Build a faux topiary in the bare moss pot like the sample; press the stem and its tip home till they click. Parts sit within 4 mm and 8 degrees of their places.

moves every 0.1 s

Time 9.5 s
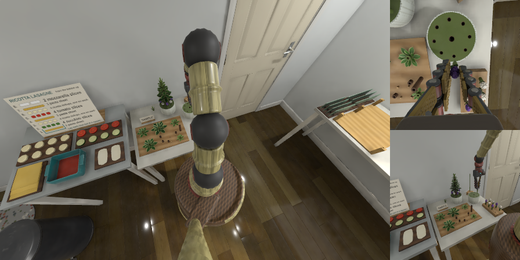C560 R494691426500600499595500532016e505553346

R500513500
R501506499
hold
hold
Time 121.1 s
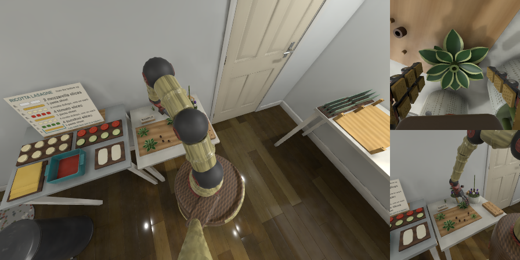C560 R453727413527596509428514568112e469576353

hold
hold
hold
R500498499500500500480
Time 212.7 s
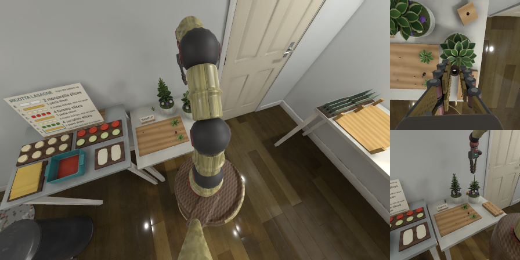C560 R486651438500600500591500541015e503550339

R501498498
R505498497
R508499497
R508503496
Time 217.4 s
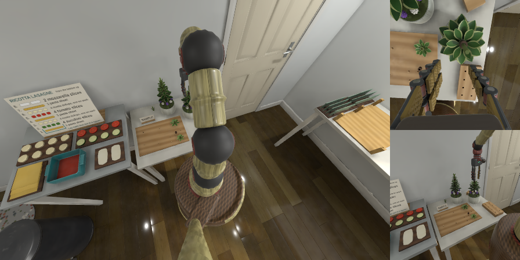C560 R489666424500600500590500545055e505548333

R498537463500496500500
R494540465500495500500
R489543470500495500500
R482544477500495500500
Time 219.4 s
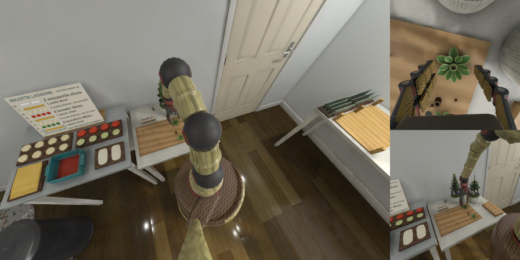C560 R457726410500600500582500557072e484574350

R501510498
R501512498500501500493
R500509498
R500503499
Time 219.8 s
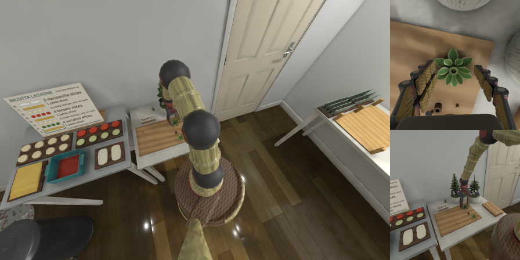C560 R457731409500600500583500555071e483578352

hold
R501499499
R500499499500500500484
hold
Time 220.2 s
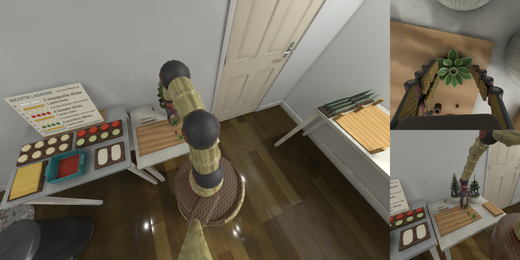C560 R457731410500600500583500555058e483578352

R500498499e501505496
hold
hold
R501498499500500500492
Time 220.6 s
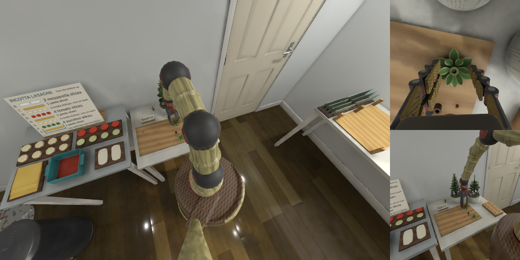C560 R457731410500600500583500555052e483578352

hold
hold
hold
hold
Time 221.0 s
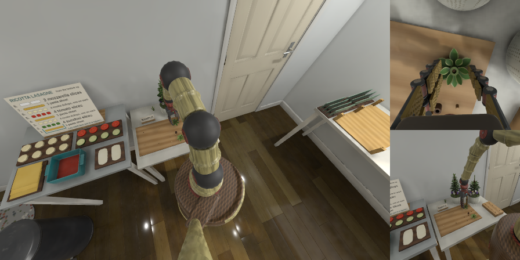C560 R457731410500600499583500555048e483578352

hold
R500498499501500500490
hold
hold
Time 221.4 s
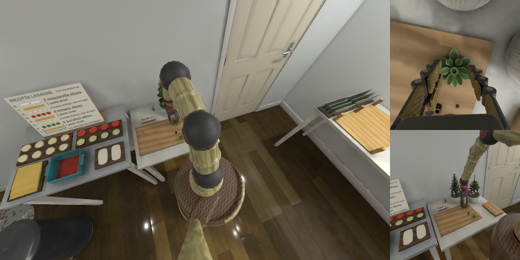C560 R457731410500600500583500555047e483578351

R501498499500500500510
hold
hold
hold
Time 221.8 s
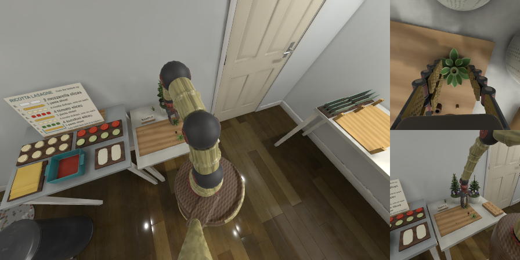C560 R457731410500600500583500555047e483578351

hold
R500499499500500500490
R500499498500500500494
R500498498
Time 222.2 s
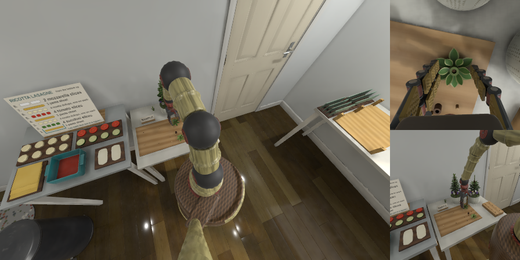C560 R457731409500600500583500555058e483578351

hold
R500498499
hold
hold
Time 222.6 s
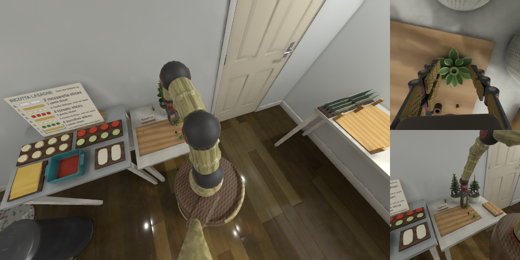C560 R457731410500600500583500555053e483578351

hold
hold
hold
R501498499500500500496
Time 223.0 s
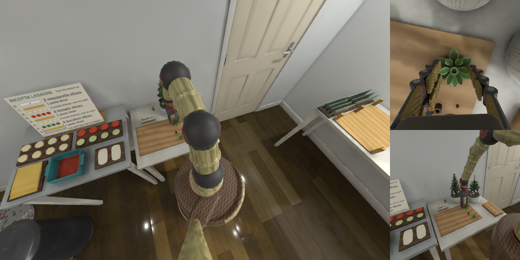C560 R457731410500600500583500555050e483578351

hold
hold
hold
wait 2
R500494499501500500496
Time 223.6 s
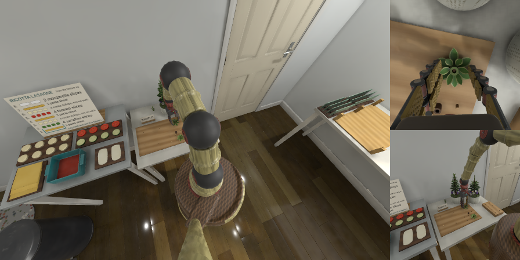C560 R457731410500600500583500555049e483578351

R500488499501500500509
R500479499500500500490
R501471499500500500510
R502464501500499500500
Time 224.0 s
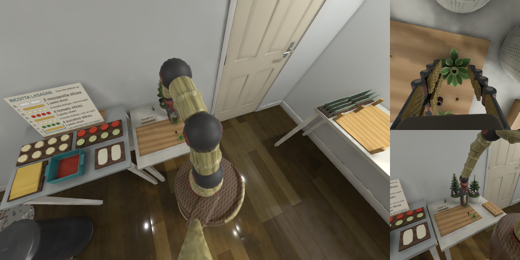C560 R458724410500600500583500556048e485573348

R503461502500498500500
R505460503499497500490
R506460504499497500496
R506461506500496500500
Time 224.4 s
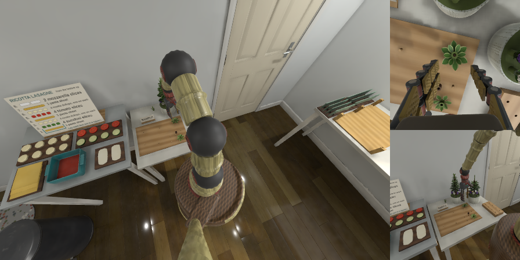C560 R459707412499600500581500559058e489564342

R507461506500495499500
R509461508500494499500
R510462508500493500500
R510462509500493500500
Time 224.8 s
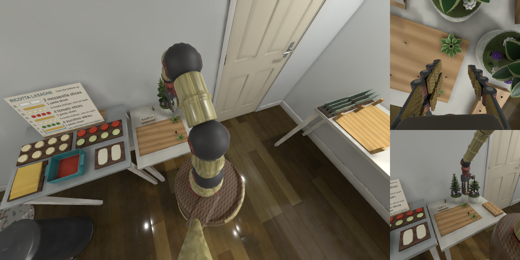C560 R463691415500600501575500566048e493557337

R511463510499492500500
R508474507
R503490502500498499500
hold
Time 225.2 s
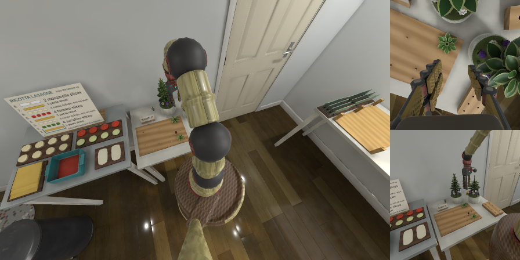C560 R466681419500600500570500571048e495554336

hold
R500498498
hold
R500500499500500500523
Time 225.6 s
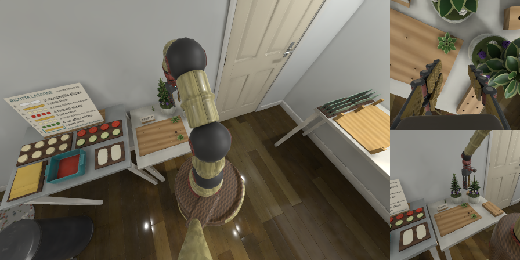C560 R466681418500600500570500571048e495554336

R499505499500501500500
R497512498500502500500
R495519498500503500500
R493529497500505500500
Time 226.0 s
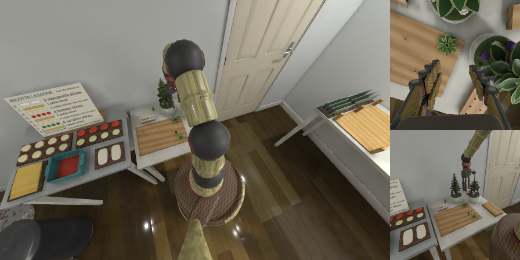C560 R464686418501600499572500570056e493556338

R491538497501506500500
R490545497501506501500
R489548497501505501500
R490548497500504500500
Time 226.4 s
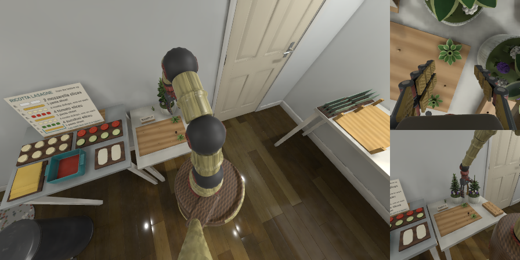C560 R460705418500600500578500563071e488565346

R492544497500503500500
R495535498
R498526497
R499517498
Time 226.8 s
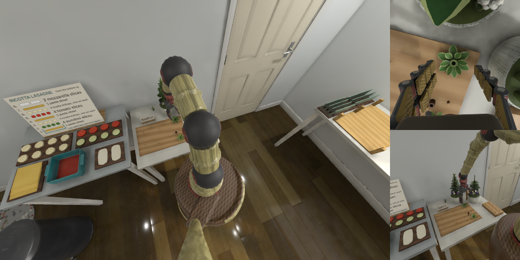C560 R457722417501600499579500561071e485575352

R499509499
R500503499
hold
hold
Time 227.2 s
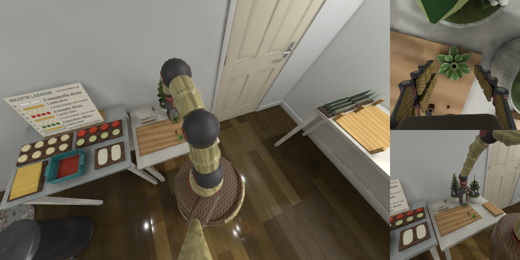C560 R457725417500600500579500561071e484577353

hold
R500501499
R500505499
R500510499
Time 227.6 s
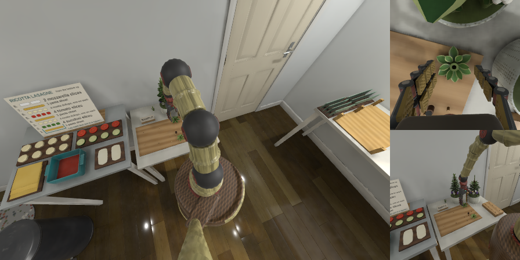C560 R457727417500600500579500561071e484578354

R500512499501500501493
R500509499
R501504499
hold
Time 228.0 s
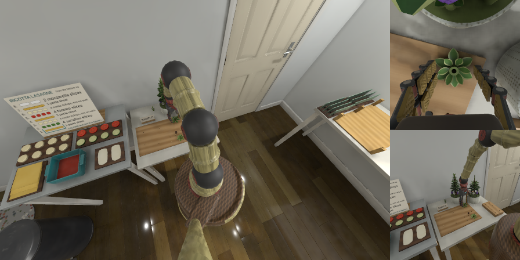C560 R457731417500600500579500561066e483580355

hold
R500498499500500500483
hold
hold
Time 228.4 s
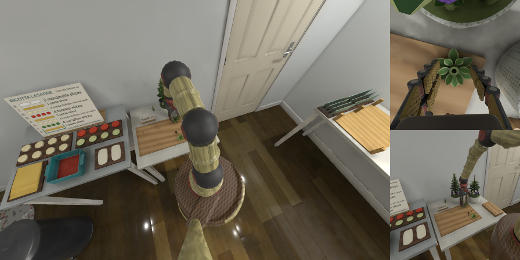C560 R457731417500600500579500561055e483581355

hold
hold
hold
R500499499500500500492
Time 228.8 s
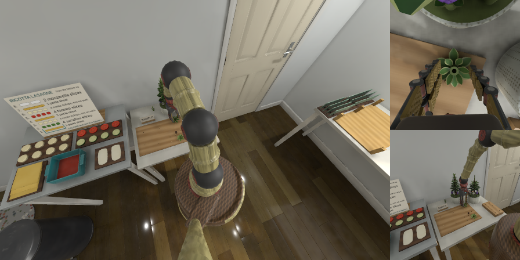C560 R457731417500600500579500561051e483581355

hold
hold
R501499499500500500505
hold
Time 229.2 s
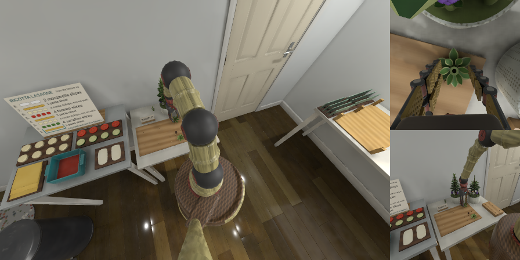C560 R457731417500600500579500561049e483581356

hold
R500499498500500500507
hold
hold
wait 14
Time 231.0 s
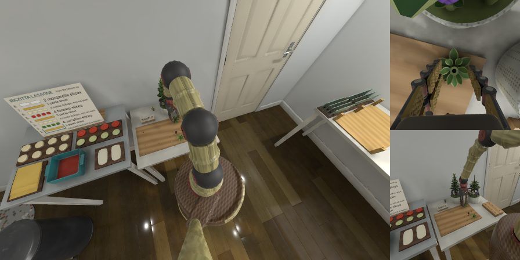C560 R457731417500600500579500561048e483581356

R501494499
R501488499
R501478499
R501469499501499500500
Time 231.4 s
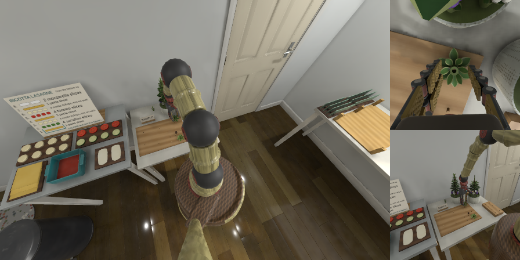C560 R457725417499600500579500561048e484578353

R501460500
R502453502500498500500
R504449504499497499500
R506449505499496499500
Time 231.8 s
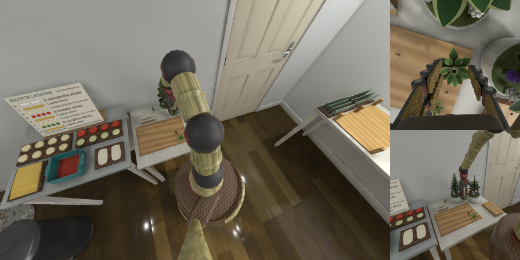C560 R458706419500600501577500564048e487567347

R508449507500496500500
R510449509500495500500
R511450510499494500500
R512451512499494499500
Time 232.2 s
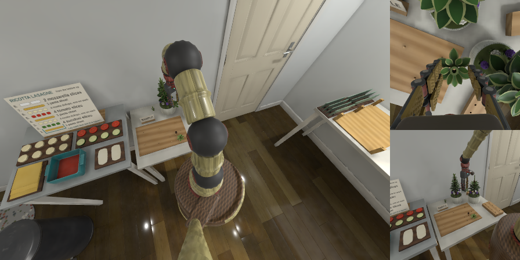C560 R463685423499600500571500570048e492558341

R515453514500493499500
R516453516500493500500
R518455517500494500500
R519457519500494500500
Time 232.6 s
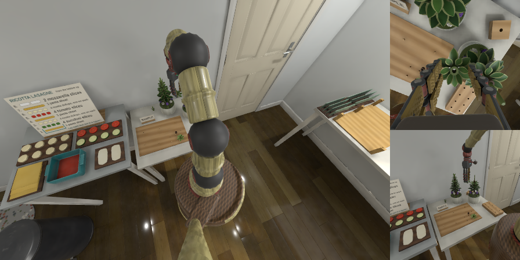C560 R470665431499600500564500577048e496552339

R520461519500495499500
R519464519500496499500
R516472515500497500500
R512479511501498500500
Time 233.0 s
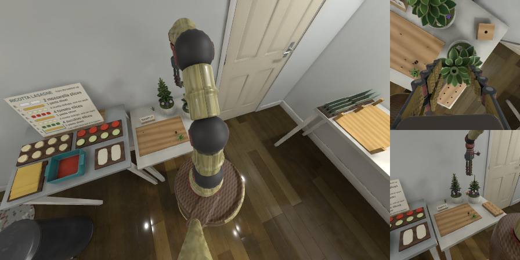C560 R477652438499600500560501580048e500551340

R508487506
R504492502500499500500
R502496500500499500500
hold
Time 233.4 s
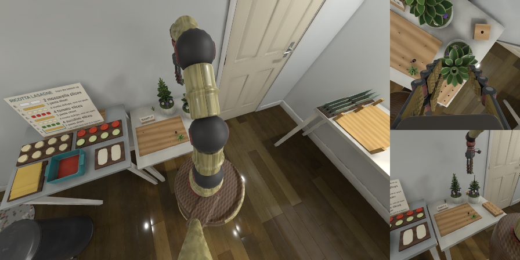C560 R479650440500600500558500581048e501551341

hold
hold
R504498497
R509498495
R517498493
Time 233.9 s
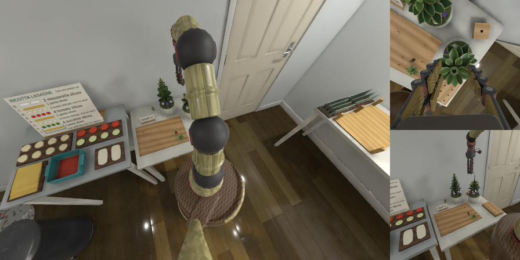C560 R481650440500600500559500581048e502550340

R523498492
R521501493
R515505494
R508508496
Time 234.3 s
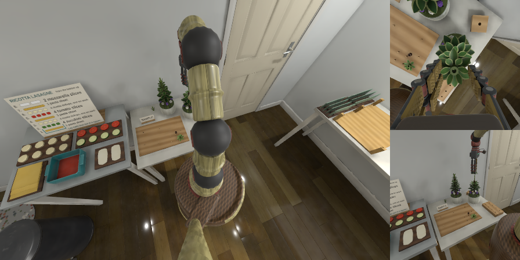C560 R488651437499600500559500581048e504549338

R502508498
R500509499
R500511499
R500518498
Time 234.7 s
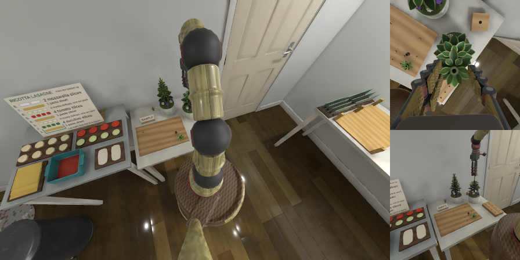C560 R489656437500600500559500581048e505550340

R500525498
R500526499
R500521499
R501513498
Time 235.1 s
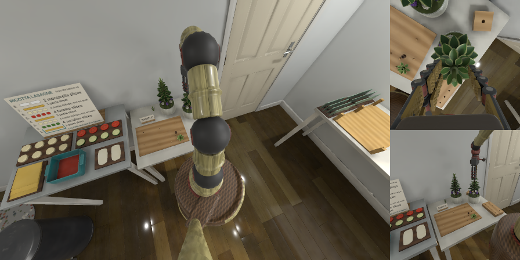C560 R489667437500600500559500581048e504553343

R501506498
hold
hold
R500499499500500500519
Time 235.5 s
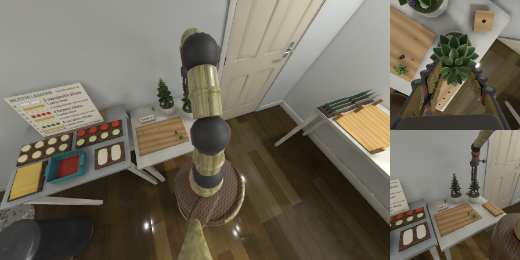C560 R489669437500600500559500581047e504554343

hold
hold
hold
hold
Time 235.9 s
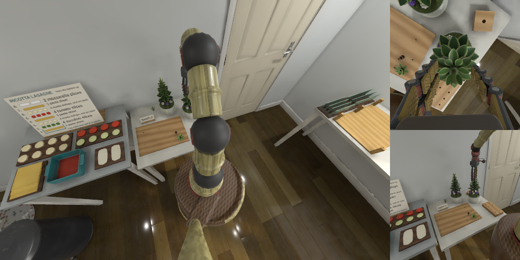C560 R489669437500600500559500581064e504554343

hold
hold
hold
R500493498
R500488498
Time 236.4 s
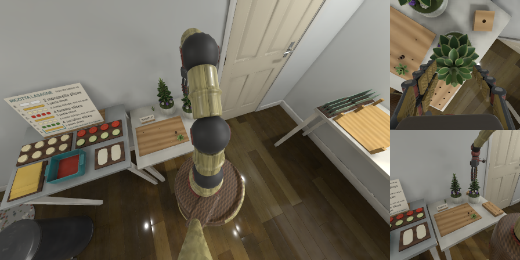C560 R489668437500600500559500581067e504554343

R501478498
R501470498
R500463497500501500500
R498462495500503500462
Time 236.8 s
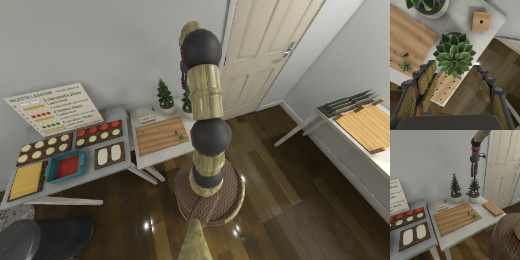C560 R489657437500600500559500581067e504550339

R496471491500508500500
R493483485500512500500
R490499479500516500500
R488512475500518500500
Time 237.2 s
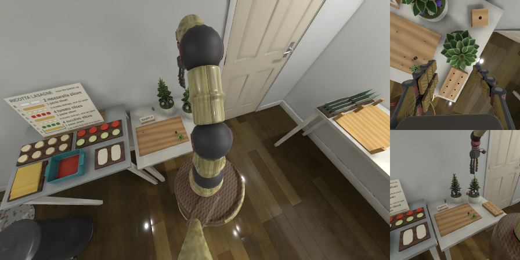C560 R486650431500600501572500570066e504546333

R486525471500519500500
R484534468500519500500
R484540468499519501500
R485542469499519501500
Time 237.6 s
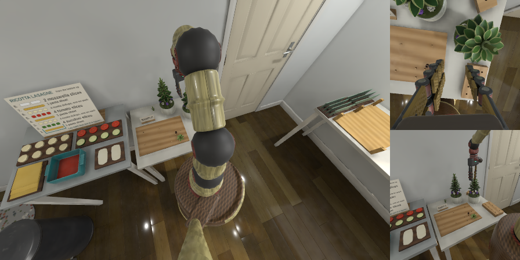C560 R479664419500600500589500546035e502546329

R485543470500518500500
R485544470500518500500
R486544470500519501500
R486544471500519501500
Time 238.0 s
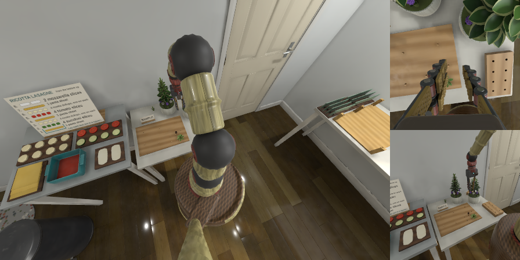C560 R473684407500600500598500519029e498549329

R486544472500519501500
R486545472500519500500
R486545472500519500500
R487545472500519501500
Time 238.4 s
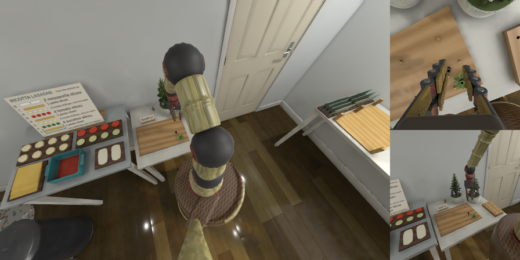C560 R467705395501600500600499491029e492556332

R488542475501518501500
R490538478501516501500
R492530483500511501500
R495523488500507501500
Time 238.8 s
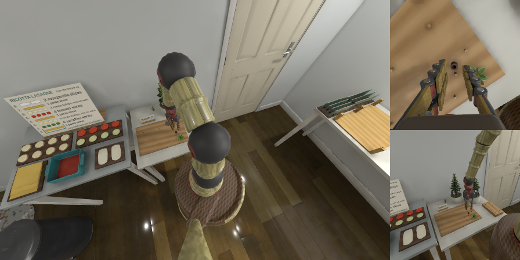C560 R462722386500600500595500468029e487563337

R497513494
R499507496500501500500
hold
hold
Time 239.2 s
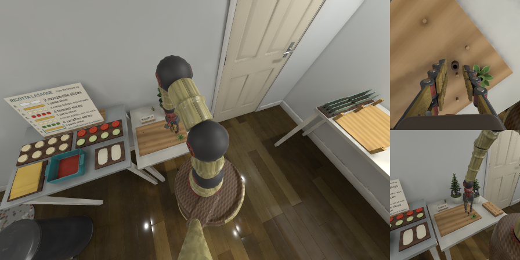C560 R461726384500600500594500465029e485566338

hold
R501502499
R501505499
R501510499
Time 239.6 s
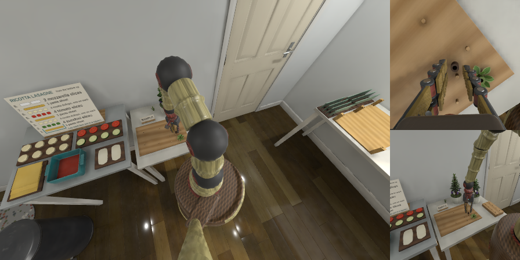C560 R461728385500600500594500465029e485567339

R501511500500500500496
R501509499
R500504499
hold
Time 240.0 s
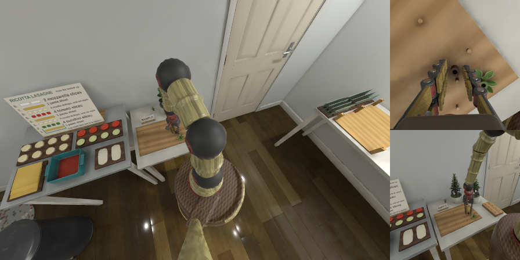C560 R462732384500600500594500465026e484570341

hold
R501498499500500501488
R501499499
hold
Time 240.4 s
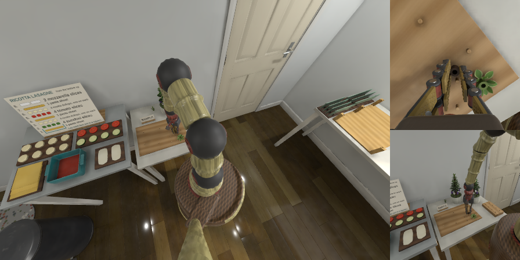C560 R462732385499600500594500465016e484570341

hold
hold
R500499499501500500495
hold
